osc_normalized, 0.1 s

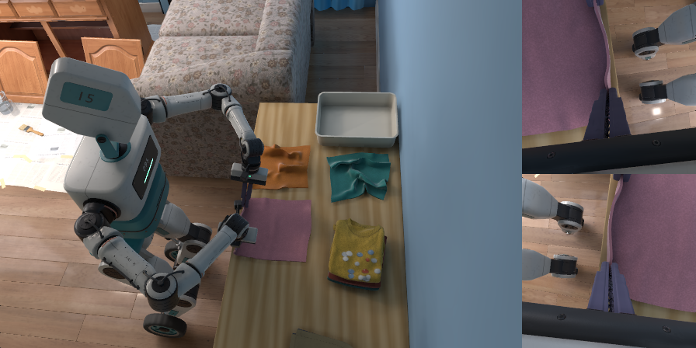R 418 -82 36, -18 29 -94, 98 -1 -20, 3. L 418 81 35, -20 -29 -94, -98 0 21, 3. Base. Camera 777 -846 1493, -17 58 -79, 98 14 -11

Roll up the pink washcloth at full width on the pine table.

[0.020, 0.001, -0.002, 0.012, 0.098, -0.007, 1.00, 0.020, 0.000, -0.003, -0.012, 0.098, 0.000, 1.00, 0.000, 0.000, 0.000]
